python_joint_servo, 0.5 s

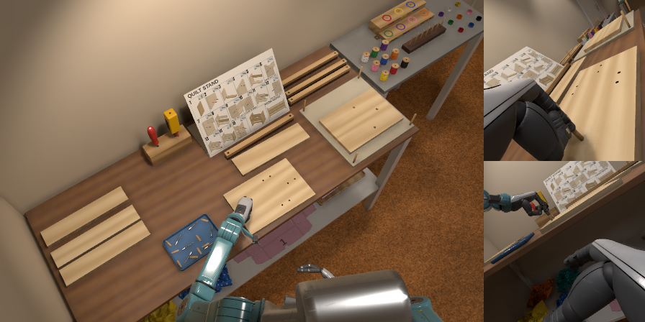R joints 36 9 -113 37 -143 -50 -86, 306 51 768, -39 88 -26, 91 41 0, 96, tips 15 -12 123, 21 104 125, 4 107 125. L joints 7 29 -13 93 22 -33 14, 520 295 872, 33 -11 -94, -94 5 -33, 0, tips 21 -44 80, 17 -47 124, 6 -44 74. Torso joints 410. Base. Camera -153 168 2397, 50 11 -86, 18 -98 -2
right.servo_j([0.635, 0.158, -1.968, 0.650, -2.496, -0.866, -1.507])
right.gripper.move(0.096)
right.move_thumb(0.015, -0.012, 0.123)
right.move_index(0.021, 0.104, 0.125)
right.move_middle(0.004, 0.107, 0.125)
left.servo_j([0.117, 0.509, -0.220, 1.621, 0.386, -0.581, 0.250])
left.gripper.move(0.000)
left.move_thumb(0.021, -0.044, 0.080)
left.move_index(0.017, -0.047, 0.124)
left.move_middle(0.006, -0.044, 0.074)
torso.move(0.410)
base.move(0.000, 0.000, 0.000)

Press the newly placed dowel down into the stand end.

right.servo_j([0.636, 0.154, -1.970, 0.643, -2.497, -0.867, -1.502])
right.move_index(0.021, 0.106, 0.124)
left.servo_j([0.129, 0.499, -0.240, 1.553, 0.394, -0.530, 0.232])
left.move_thumb(0.021, -0.044, 0.081)
left.move_index(0.017, -0.048, 0.125)
